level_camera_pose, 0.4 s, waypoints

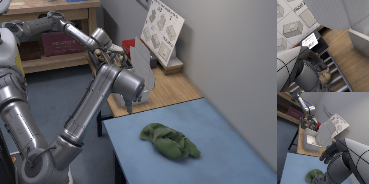R 0 652 782, 2 99 14, 15 -14 98, 43, tips 14 21 134, 25 81 136, 6 81 135, -11 81 131. L -87 885 1448, 0 100 0, -93 0 -37, 43, tips 14 -21 134, 25 -81 136, 7 -81 135, -11 -82 132. Base. Camera 924, 3 60 80, 100 -4 0
R500663446502599514515486598043t500500500i500500500m500500500r500500500 L478721612500600500407500463043t500500500i500500500m500500500r500500500 B500500500

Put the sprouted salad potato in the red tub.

R500663445502599514515486598044 L478721612500600500407500463036i500509500m500506500r500509500
